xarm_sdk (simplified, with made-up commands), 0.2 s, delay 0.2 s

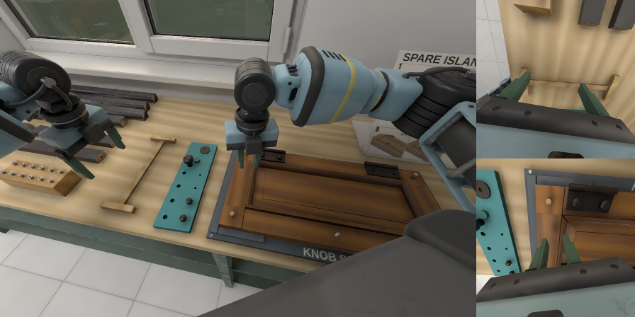R 485 -139 78, 0 0 -100, -19 -98 0, 28. L 594 212 93, 0 0 -100, 82 -58 0, 95. Base. Head -17 49. Camera 206 -23 436, 63 -20 -75, -30 -96 0
right.set_servo_cartesian([485.2, -138.6, 78.1, 180.0, 0.1, -10.9])
right.set_gripper_position(219)
left.set_servo_cartesian([593.9, 211.7, 93.3, 179.9, -0.3, 54.6])
left.set_gripper_position(730)
base.move(0.0, 0.0, 0.0)
head.move(-17.2, 48.7)

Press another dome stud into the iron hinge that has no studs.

right.set_servo_cartesian([461.9, -22.7, 71.0, 180.3, -0.1, 7.6])
left.set_servo_cartesian([593.9, 211.5, 94.1, 179.8, -0.3, 54.6])
base.move(0.0, 0.1, 0.0)
